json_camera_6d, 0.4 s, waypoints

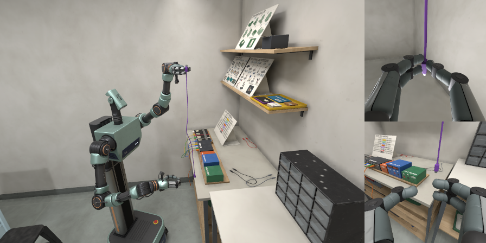R -26 368 1219, 85 -11 51, 52 18 -83, 24, tips 0 -21 130, 12 20 131, -12 20 131. L 17 -270 1002, 44 29 -85, 89 -23 39, 2, tips 0 9 145, 12 -10 147, -12 -11 147. Base. Camera 1800, -8 -93 -35
{"right": {"position": [-0.026, 0.368, 1.219], "rotation": [0.003, -0.978, -0.211, 0.522, 0.181, -0.833], "gripper": 0.024, "thumb": [0.000, -0.021, 0.130], "index": [0.012, 0.020, 0.131], "middle": [-0.012, 0.020, 0.131]}, "left": {"position": [0.017, -0.270, 1.002], "rotation": [0.081, 0.931, 0.355, 0.892, -0.227, 0.391], "gripper": 0.002, "thumb": [0.000, 0.009, 0.145], "index": [0.012, -0.010, 0.147], "middle": [-0.012, -0.011, 0.147]}, "base": [0.000, 0.000, 0.000]}

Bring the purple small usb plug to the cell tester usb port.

{"right": {"position": [-0.003, 0.377, 1.203], "rotation": [0.047, -0.956, -0.291, 0.483, 0.277, -0.831], "gripper": 0.024, "thumb": [0.000, -0.021, 0.130], "index": [0.012, 0.020, 0.131], "middle": [-0.012, 0.019, 0.131]}, "left": {"position": [0.014, -0.270, 1.001], "rotation": [0.082, 0.931, 0.356, 0.895, -0.225, 0.384], "gripper": 0.000, "thumb": [0.000, -0.005, 0.138], "index": [0.012, 0.001, 0.142], "middle": [-0.012, 0.001, 0.142]}, "base": [0.000, 0.000, 0.000]}
